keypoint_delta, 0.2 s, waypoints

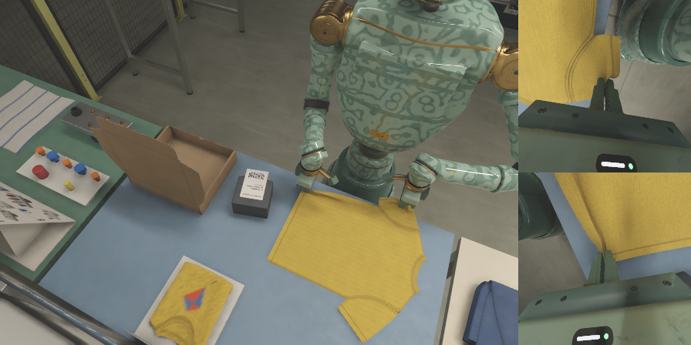R 140 1033 628, 1 100 1, -44 1 -90, 4. L 453 1027 559, 1 100 0, 44 0 90, 5. Base. Camera 1060, -2 83 56, 100 3 0

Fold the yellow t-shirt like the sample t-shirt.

R499499499500500497504501505 L500497500502501504498501495
